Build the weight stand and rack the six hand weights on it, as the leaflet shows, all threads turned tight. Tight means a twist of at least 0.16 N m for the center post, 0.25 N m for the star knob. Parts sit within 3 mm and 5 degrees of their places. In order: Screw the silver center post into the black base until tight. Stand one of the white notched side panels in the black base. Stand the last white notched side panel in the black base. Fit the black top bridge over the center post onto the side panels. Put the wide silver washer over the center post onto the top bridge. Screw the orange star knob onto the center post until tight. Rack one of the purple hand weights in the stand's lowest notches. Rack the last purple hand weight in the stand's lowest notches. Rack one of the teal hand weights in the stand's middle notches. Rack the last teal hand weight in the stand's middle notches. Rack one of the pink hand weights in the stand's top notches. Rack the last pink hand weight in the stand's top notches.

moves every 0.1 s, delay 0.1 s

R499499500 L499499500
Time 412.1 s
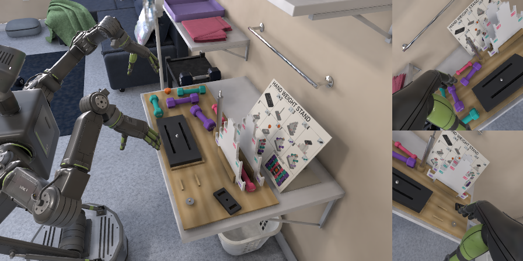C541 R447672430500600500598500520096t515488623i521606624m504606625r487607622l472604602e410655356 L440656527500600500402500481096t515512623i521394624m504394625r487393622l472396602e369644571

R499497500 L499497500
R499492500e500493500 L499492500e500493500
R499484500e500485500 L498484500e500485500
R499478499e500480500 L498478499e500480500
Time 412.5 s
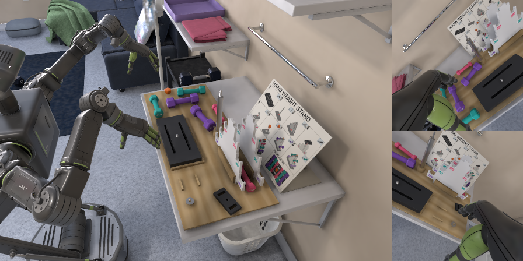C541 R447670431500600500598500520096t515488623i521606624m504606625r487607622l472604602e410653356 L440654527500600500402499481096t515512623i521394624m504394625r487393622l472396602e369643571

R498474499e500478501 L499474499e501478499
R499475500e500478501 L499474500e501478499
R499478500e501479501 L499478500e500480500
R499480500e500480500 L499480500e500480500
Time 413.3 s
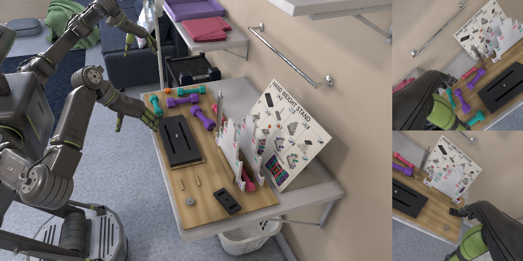C541 R447650430500600500598500520096t515488623i521606624m504606625r487607622l472604602e410635356 L440634527500600500402499481096t515512623i521394624m504394625r487393622l472396602e369624570

R499478500e500479500 L498479499e500479500
R499480500e500480500 L499479500e500480500
R498483500e500482499 L499482500e500482501
R499488499e500486498 L499489500e500486502
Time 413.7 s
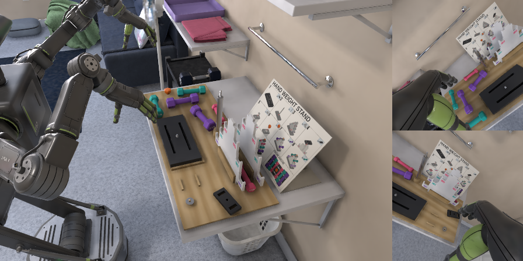C541 R447642431500600500598500520096t515488623i521606624m504606625r487607622l472604602e410626356 L440627527500600500402499481096t515512623i521394624m504394625r487393622l472396602e369615570

hold
L498499500
R498499500
L498497499
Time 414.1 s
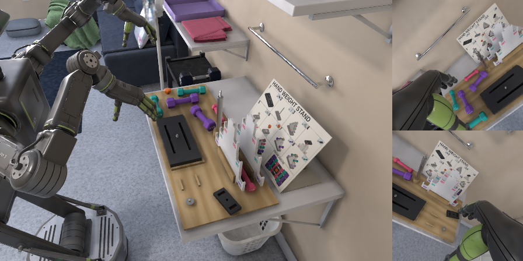C541 R448640430500600500598500520096t515488623i521606624m504606625r487607622l472604602e409622356 L440624527499600500402499480096t515512623i521394624m504394625r487393622l472396602e368612571

hold
B501499500
B505495501
B513487503
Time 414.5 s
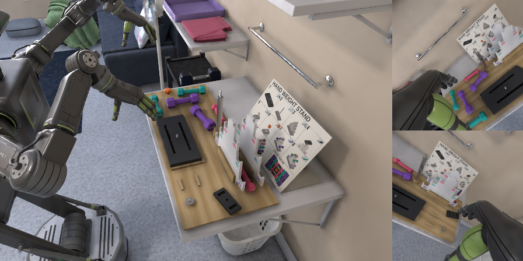C541 R447640430500600500598500520096t515488623i521606624m504606625r487607622l472604602e410622356 L440624527500600500402500480096t515512623i521394624m504394625r487393622l472396602e369611571

B521479506
B529472508
B535466509
B540461510
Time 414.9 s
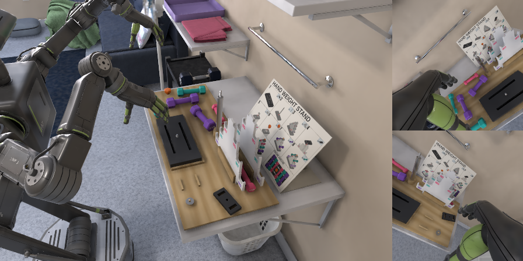C541 R457639426500600500598500521096t515488623i521606624m504606625r487607622l472604602e421622350 L448624523500600499402500479096t515512623i521394624m504394625r487393622l472396602e377611565

B543458511
B546456512
B547455512
B546455512
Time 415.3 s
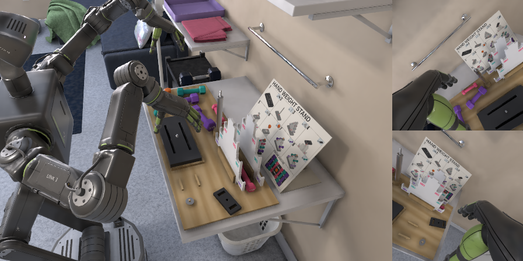C541 R484640415500600500597500525096t515488623i521606624m504606625r487607622l472604602e447622339 L471624511500600500403499475096t515512623i521394624m504394625r487393622l472396602e395612552

B543458511
B540461510
B535466509
B529471508
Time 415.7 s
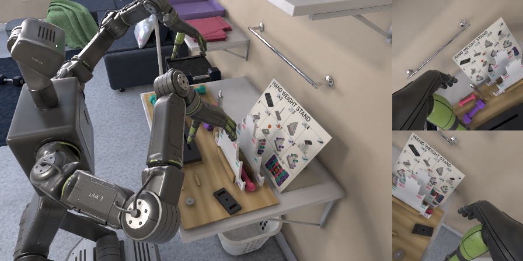C541 R508640405500600500596500528096t515488623i521606624m504606625r487607622l472604602e473622329 L492624500499600500404499472096t515512623i521394624m504394625r487393622l472396602e414611540

B522478506
B514486504
B506494502
hold
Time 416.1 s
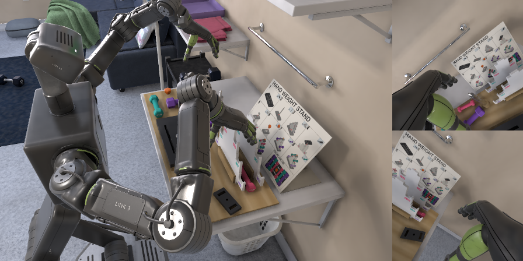C541 R519640401499600500595500530096t515488623i521606624m504606625r487607622l472604602e488622324 L501624496499600500404499470096t515512623i521394624m504394625r487393622l472396602e424611534

R496498502
hold
hold
hold
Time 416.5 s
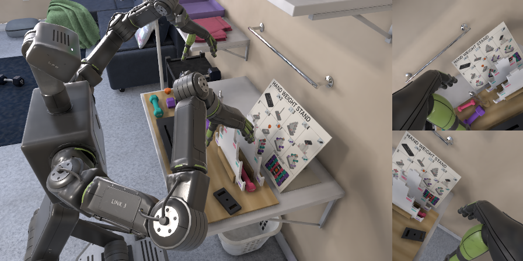C541 R517639402500600500595500530096t515488623i521606624m504606625r487607622l472604602e488622323 L499624497500600499405500470096t515512623i521394624m504394625r487393622l472396602e425611533

hold
hold
hold
hold
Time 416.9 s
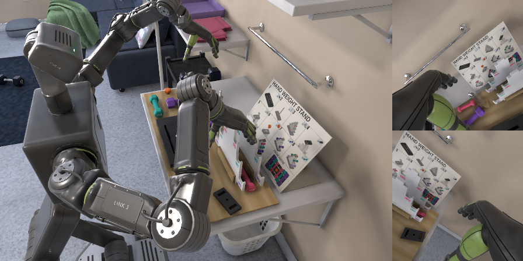C541 R519640402500600500595500530096t515488623i521606624m504606625r487607622l472604602e488622324 L501624497499600500404499470096t515512623i521394624m504394625r487393622l472396602e425611533

hold
R499500500
R498501501501499501500
R495503503503499503500
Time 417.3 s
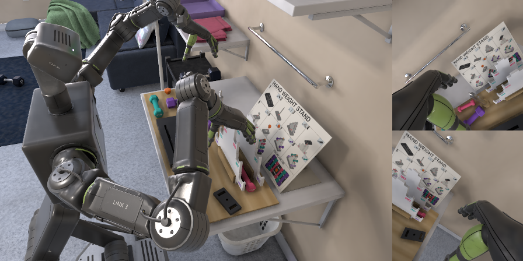C541 R518640402500600500595500530096t515488623i521606624m504606625r487607622l472604602e488622324 L500624497500600500404500470096t515512623i521394624m504394625r487393622l472396602e425611533

R492504506504499505500e499501497
R489505508505498507500e499500498
R486506509507497509500e499503497
R483508511509497511500e498504496
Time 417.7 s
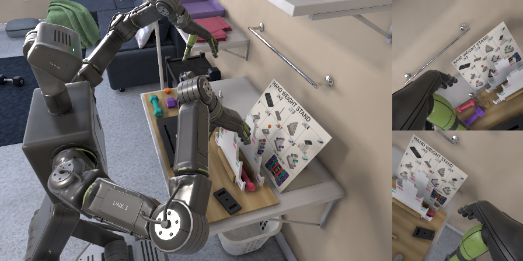C541 R515642404492600506594505532096t515488623i521606624m504606625r487607622l472604602e488623323 L500624497500600500404499470096t515512623i521394624m504394625r487393622l472396602e425611533

R480508513510498513500e498504495
R477506514512498516500e498505495
R474504515514499518500e497505494
R472502516515500520500e496506492
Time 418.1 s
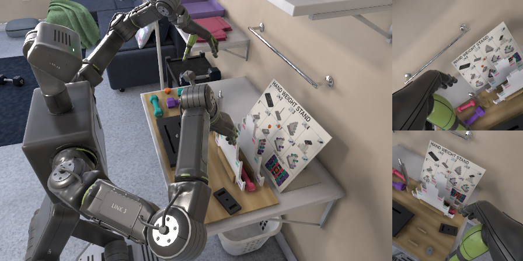C541 R504646412469592522590521539096t515488623i521606624m504606625r487607622l472604602e487625320 L500624497500600500404500470096t515512623i521394624m504394625r487393622l472396602e425611533

R470498517516500522500e496505493
R469493517517501525500e496506493
R470488516518504528500e495507492
R473483515518506530500e495507492
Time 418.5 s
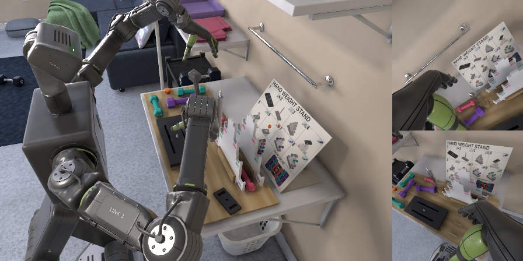C541 R492644419443572540581539544096t515488623i521606624m504606625r487607622l472604602e485627317 L500624497500600500405499470096t515512623i521394624m504394625r487393622l472396602e425611533

R477476514519507533500e494506491
R483471512519509535500e493506490
R491468510518511538500e493507490
R499464507518513540500e493510490
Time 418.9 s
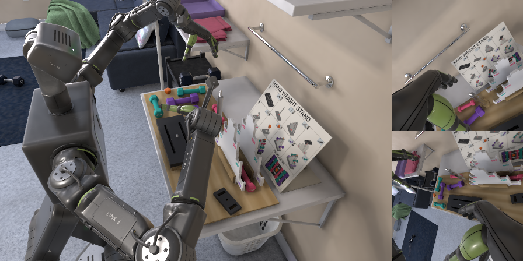C541 R481633426425523561560562551096t515488623i521606624m504606625r487607622l472604602e482630313 L500624497500600500404499470096t515512623i521394624m504394625r487393622l472396602e425611533

R509463504517515542500e492508490
R518463500516515544500e492508490
R525464496515514545500e493508491
R531466493515514546500e493505492
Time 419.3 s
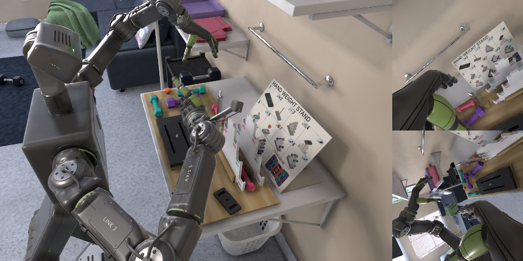C541 R486614429445461574526577559096t515488623i521606624m504606625r487607622l472604602e479633308 L500624497500600500405499470096t515512623i521394624m504394625r487393622l472396602e425612533

R534470490514513546500e494504494
R537476487513511547500e494506493
R538483485512509548500e495504495
R538492484512508548500e495504495
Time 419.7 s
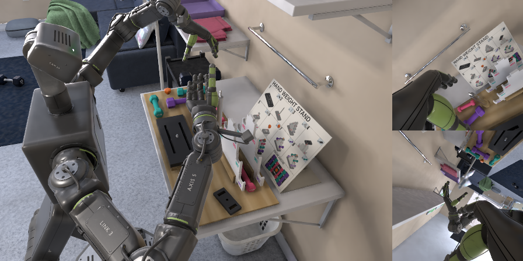C541 R504600424503427568485567573096t515488623i521606624m504606625r487607622l472604602e476635305 L501624497500600500405499470096t515512623i521394624m504394625r487393622l472396602e425611533

R537501483511508548500
R534510483510507548500
R529517484510506548500
R524524485509505547500
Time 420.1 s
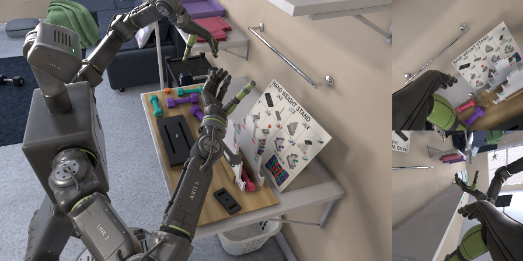C541 R525602416568447552455525585096t515488623i521606624m504606625r487607622l472604602e473636303 L500624497500600500404499470096t515512623i521394624m504394625r487393622l472396602e425612533

R518528487508504545500e496503497
R511531488507504544500e495503496
R503534491506503543500e496503497
R496533492506502542500e496504497
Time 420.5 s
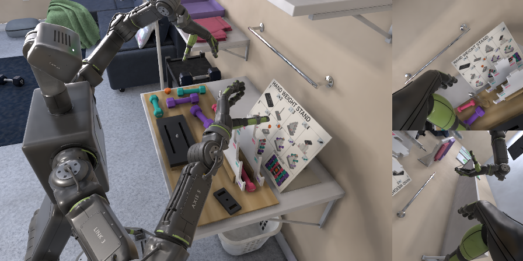C541 R533616410590493544455488589096t515488623i521606624m504606625r487607622l472604602e471638301 L501624497500600500404500470096t515512623i521394624m504394625r487393622l472396602e425611533

R491533494505501540500
R486530495504501538500
R482527496503500536500
R479524497502500533500
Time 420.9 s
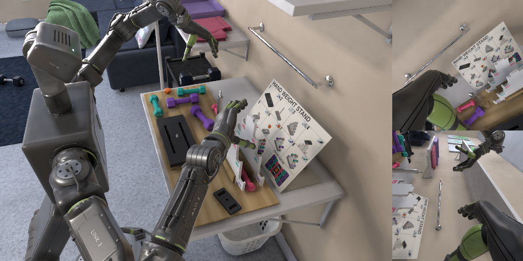C541 R530633407579544543475459588096t515488623i521606624m504606625r487607622l472604602e469639299 L501624497500600500404500470096t515512623i521394624m504394625r487393622l472396602e425611533

R477521497502500531500
R475517498501499529500
R475513498501498526500
R477510498501498523500
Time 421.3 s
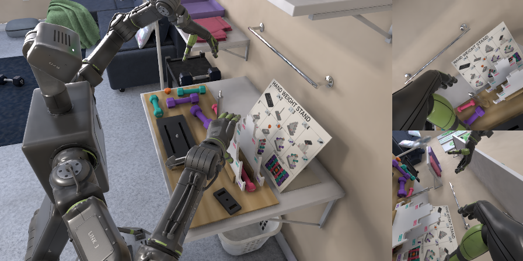C541 R518645406545577545498450587096t515488623i521606624m504606625r487607622l472604602e467639298 L500624497500600500404499470096t515512623i521394624m504394625r487393622l472396602e425611533

R479508499500499520500
R480506499500499517500
R482503499500498514500
R485502499500498512500
